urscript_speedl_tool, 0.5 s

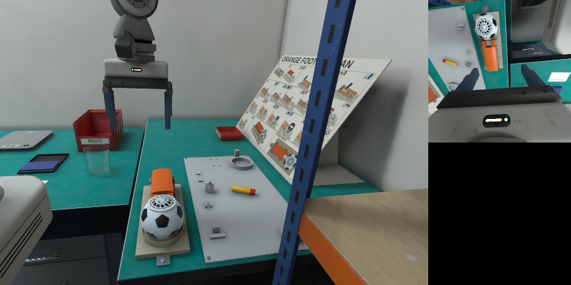R -143 143 465, -1 100 1, -98 0 -20, 96. Base. Camera 359, 2 36 93, 100 -5 0

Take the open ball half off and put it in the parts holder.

speedl(in_tool([0.158, -0.068, 0.094, 0.02, 0.01, -0.02]), a=5)
rq_move(32)
set_base([0.000, 0.000, 0.000])
